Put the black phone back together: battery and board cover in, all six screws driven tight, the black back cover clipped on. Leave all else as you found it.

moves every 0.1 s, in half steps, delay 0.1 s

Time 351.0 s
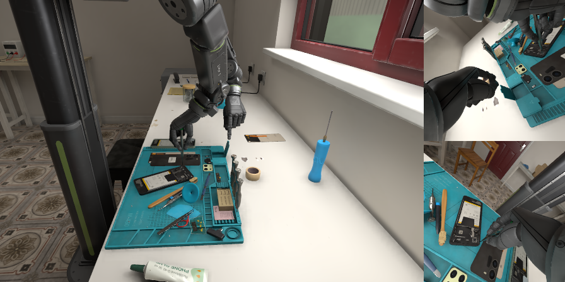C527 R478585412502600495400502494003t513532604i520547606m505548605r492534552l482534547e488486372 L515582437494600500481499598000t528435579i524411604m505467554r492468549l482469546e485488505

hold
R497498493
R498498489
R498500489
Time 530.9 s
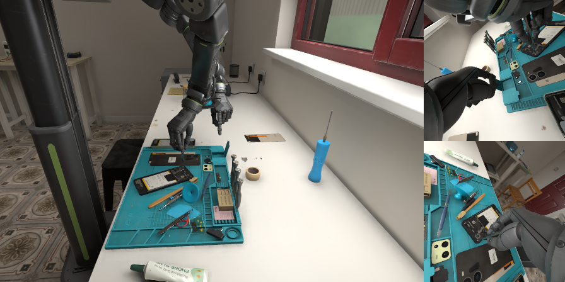C527 R479587413501600503431503428003t512532604i520547606m505548605r492534552l482534547e493484386 L506583447495600499462499592000t528435579i524411604m505467554r492468549l482469546e462491510

hold
R496498497504500501500
R497498495506500499500
hold
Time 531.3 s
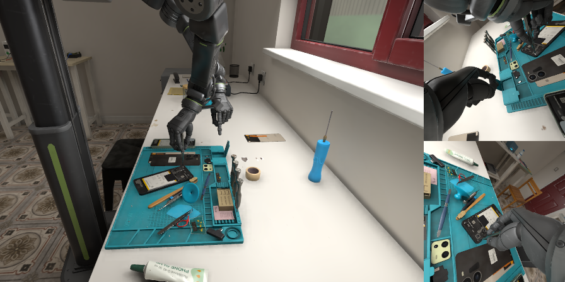C527 R478587412501600505431504428003t512532604i520547606m505548605r492534552l482534547e493484385 L506583447495600499462499592000t528435579i524411604m505467554r492468549l482469546e462491510

hold
hold
hold
hold
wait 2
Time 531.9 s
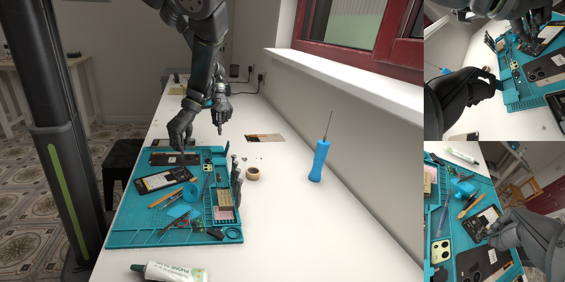C527 R478587412502600506431506428003t512532604i520547606m505548605r492534552l482534547e493483384 L506583447495600499462499592000t528435579i524411604m505467554r492468549l482469546e462491510

R498502502
R500502502500500502500
R500504502
R500504502
R498504502
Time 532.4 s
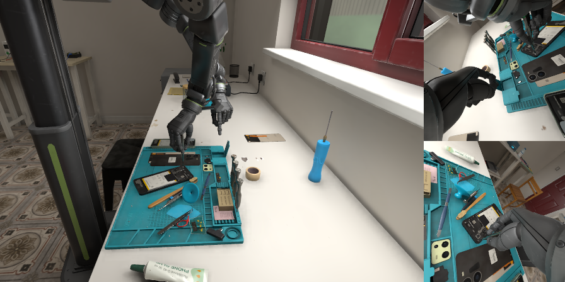C527 R479587412501600506431505428003t512532604i520547606m505548605r492534552l482534547e493484384 L506583447495600499462499592000t528435579i524411604m505467554r492468549l482469546e462491510

R498504502
hold
hold
hold
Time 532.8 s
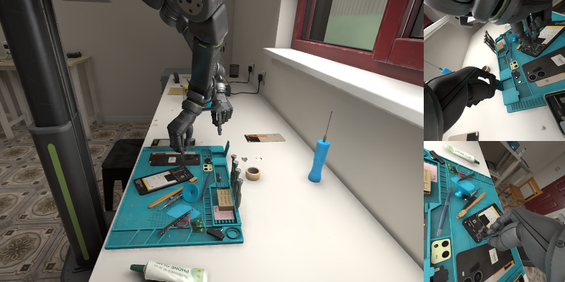C527 R479588412501600506431505428003t512532604i520547606m505548605r492534552l482534547e493484385 L506583447495600499462499592000t528435579i524411604m505467554r492468549l482469546e462491510

hold
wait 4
R498500500
R498502500500508500500
R498502500500516500500
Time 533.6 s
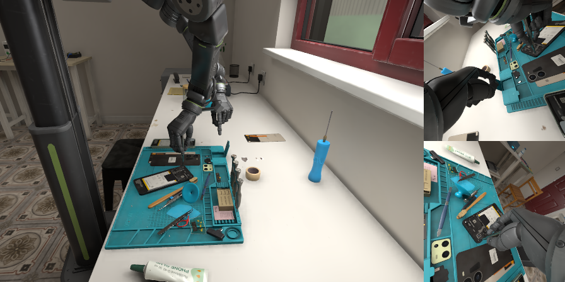C527 R479588412501600506431505428003t512532604i520547606m505548605r492534552l482534547e493484385 L506583447495600499462499592000t528435579i524411604m505467554r492468549l482469546e462491510

R498500500500530500500
R496500499500544500500
R496500499500558500500
R496500499500570500500e488502462
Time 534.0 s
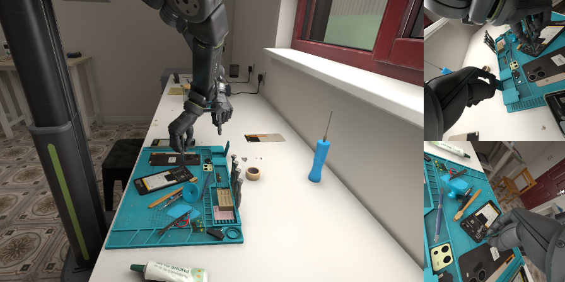C527 R479588412502600506417505444003t512532604i520546605m505548605r492534552l482534547e491485381 L506583447495600499462499592000t528435579i524411604m505467554r492468549l482469546e462491510

R498500500500578500500
R498500500500582500500
R498500498500584500500
R498500498500584500500
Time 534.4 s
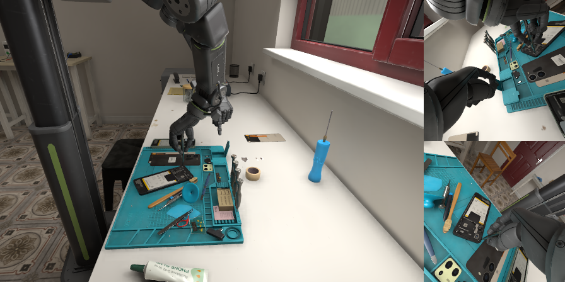C527 R479588412504600504401505484003t512532604i520546605m505548605r492534552l482534547e488485373 L505583447495600499462499592000t528435579i524411604m505467554r492468549l482469546e462491510

R496500499500586500500e476498450
R496500499500586500500
R496500499500586500500
R496500499500584500500
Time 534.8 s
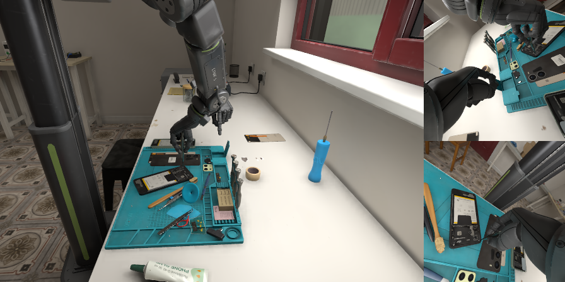C527 R479588411506600501405505531003t512532604i520546605m505548605r492534552l482534547e484484365 L506583447495600499462499592000t528435579i524411604m505467554r492468549l482469546e462491510

R496500499500584500500
R496500501500584500500e471494455
R496500501500584500500
R496500501500584498500
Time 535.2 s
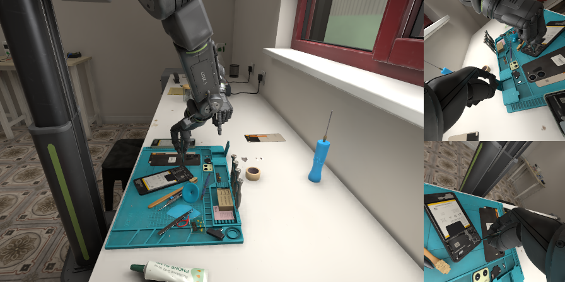C527 R478588411506600498428505570003t512532604i520546605m505548605r492534552l482534547e479483357 L505583446495600499462499592000t528435579i524411604m505467554r492468549l482469546e462491510

R496500501500584498500
R496500501502580500500e480490473
R496500501502570500500
R498500502502560500500
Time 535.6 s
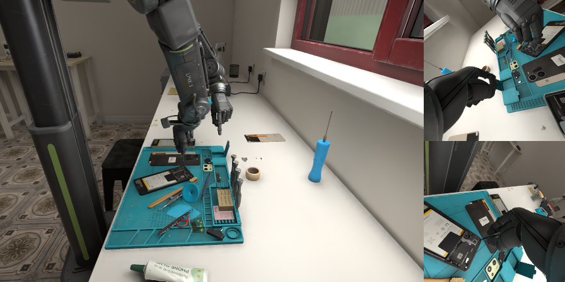C527 R478588411505600496465505594003t512532604i520546605m505548605r492534552l482534547e476482352 L505583447495600499462499592000t528435579i524411604m505467554r492468549l482469546e462491510

R496500501500548500500
R498500502500538500500
R495500503500530500500
R497500504500528500500
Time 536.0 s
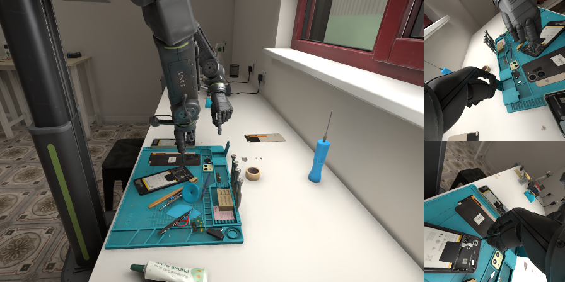C527 R478588411504600495488505599003t512532604i520546605m505548605r492534552l482534547e477480353 L505583447495600499462499592000t528435579i524411604m505467554r492468549l482469546e462491510

R495500503500526500500
R496500501500526500500
R496500501500526500500
R496500501500528500500e505500505
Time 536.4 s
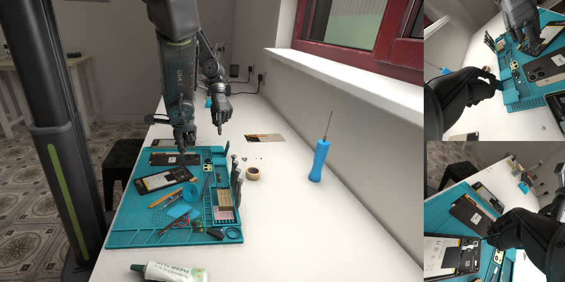C527 R478588411503600495502505600003t512532604i520546605m505548605r492534552l482534547e480478355 L505583447495600499462499592000t528435579i524411604m505467554r492468549l482469546e462491510

R496500501500530500500e498504500
R496500501498534500500e491508494
R496500501498538500500
R496500501498542500500
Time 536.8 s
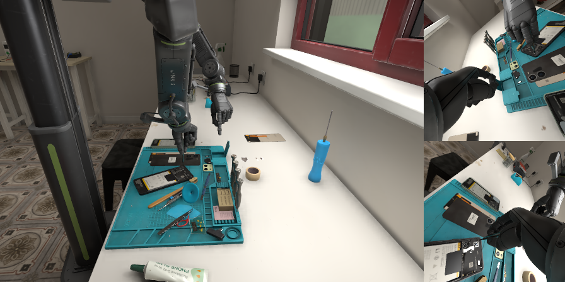C527 R478588411502600494520505598003t512532604i520546605m505548605r492534552l482534547e480479354 L506583447495600499462499592000t528435579i524411604m505467554r492468549l482469546e462491510

R498500502500546500500e481514489
R497500504500550500500
R498500502500552500500
R498500502500554498500
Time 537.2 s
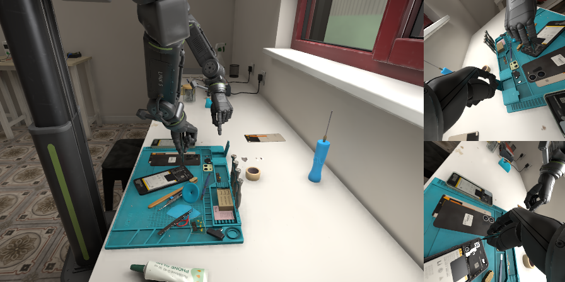C527 R478588411500600494545505589003t512532604i520546605m505548605r492534552l482534547e477481353 L505583447495600499462499592000t528435579i524411604m505467554r492468549l482469546e462491510

R498500502500556498500
R498500502500558500500
R495500503500558500500
R497500504500554500500
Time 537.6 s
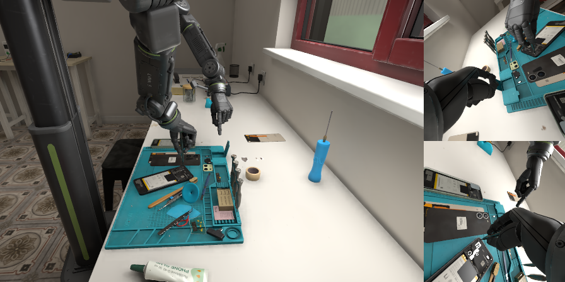C527 R478588411498600494571505571003t512532604i520546605m505548605r492534552l482534547e475484353 L505583447495600499462499592000t528435579i524411604m505467554r492468549l482469546e462491510

R498500502500546500500
R496500501500534500500
R498500502500522500500
hold
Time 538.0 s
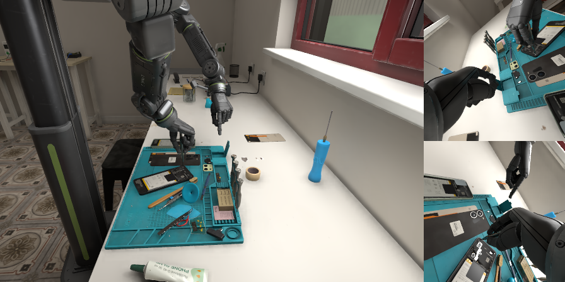C527 R477588411497600495584506553003t512532604i520546605m505548605r492534552l482534547e473487354 L505583447495600499462499592000t528435579i524411604m505467554r492468549l482469546e462491510

R498500502
hold
hold
hold
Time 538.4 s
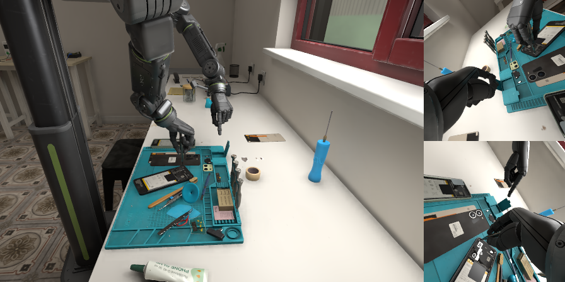C527 R477588412497600495585506552003t512532604i520546605m505548605r492534552l482534547e473487354 L505583446495600499462499592000t528435579i524411604m505467554r492468549l482469546e462491510

hold
hold
hold
R498496502
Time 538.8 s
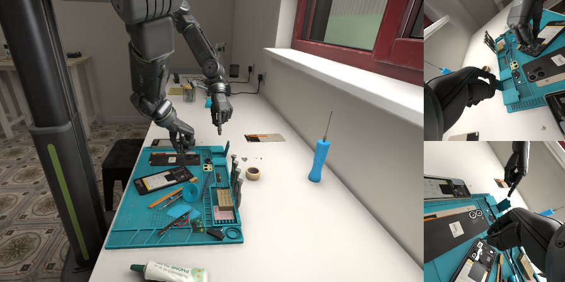C527 R477588412497600495585505552003t512532604i520546605m505548605r492534552l482534547e473487354 L505583446495600499462499592000t528435579i524411604m505467554r492468549l482469546e462491510

R498494502
R498490502
R498488502500496498500
R498490500500482498500
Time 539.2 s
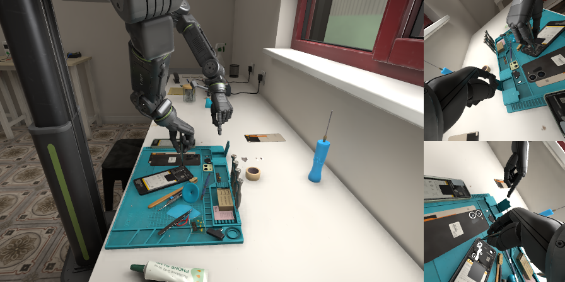C527 R477587412497600495585505552003t512532604i520547606m505548605r492534552l482534547e473486353 L506583446495600499462499592000t528435579i524411604m505467554r492468549l482469546e462491510

R496494499500464500500
R498496498500448500500
R496498497500436500500
R498498500500426500500
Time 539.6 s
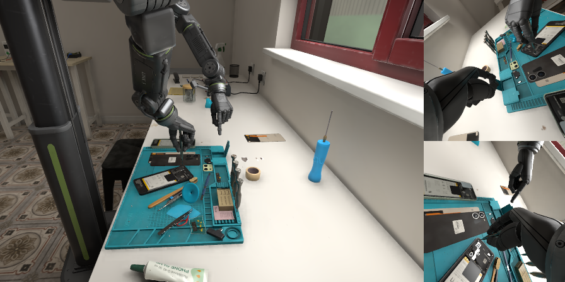C527 R477586411499600494570505571003t512532604i520547606m505548605r492534552l482534547e474483352 L506583447495600499462499592000t528435579i524411604m505467554r492468549l482469546e462491510

R498498500500418500500
R498498500500406500500
R500498498500396500500
R500500498498384500500
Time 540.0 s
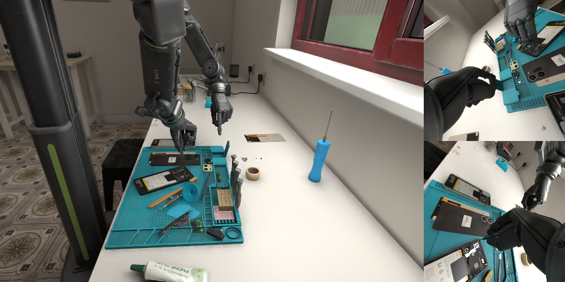C527 R477586412502600495528504596003t512532604i520547606m505548605r492534552l482534547e477479352 L506583446495600499462499592000t528435579i524411604m505467554r492468549l482469546e462491510

R500500498498376500500
R500500498498366500500e520504525
R500500498498360502500
R502498500498356500500
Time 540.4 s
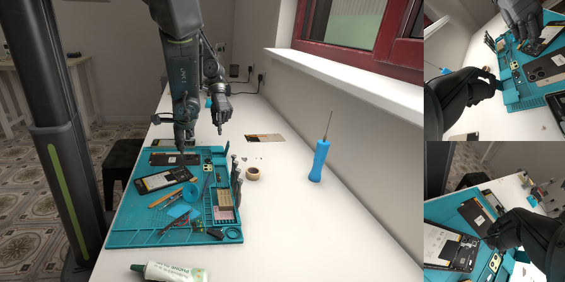C527 R478587411506600497458506590003t512532604i520547606m505548605r492534552l482534547e481478355 L505583446495600499462499592000t528435579i524411604m505467554r492468549l482469546e462491510

R502498502498356502500
R502498502498358500500
R501498504498362500500e533520574
R499498504500370500500
